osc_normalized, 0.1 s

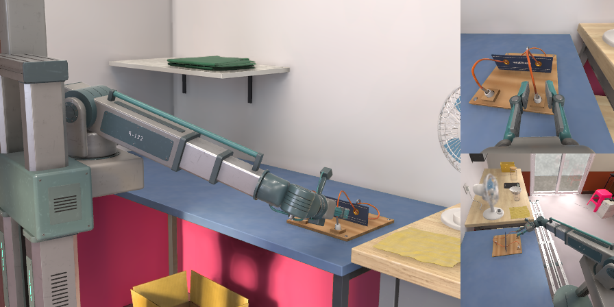R 581 -441 70, 89 28 -36, 30 -95 0, 30. Base. Camera -646 -1676 622, 56 80 -22, 82 -57 0

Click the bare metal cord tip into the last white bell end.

[-0.044, -0.010, 0.019, -0.019, 0.042, 0.000, 0.37, 0.000, 0.000, 0.000]
